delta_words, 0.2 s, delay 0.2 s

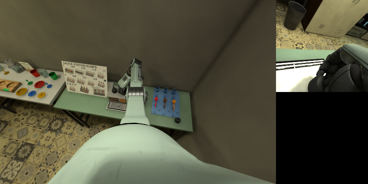R -102 808 552, 0 100 0, -82 0 -57, 40, tips 19 26 149, 31 86 150, 8 85 150, -14 48 79. Base. Head -8 56. Camera 945, 0 83 56, 100 0 0

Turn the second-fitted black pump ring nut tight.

R right 0 cw 17 close 17t501517497i499491498m500492498r500500494 B500500500
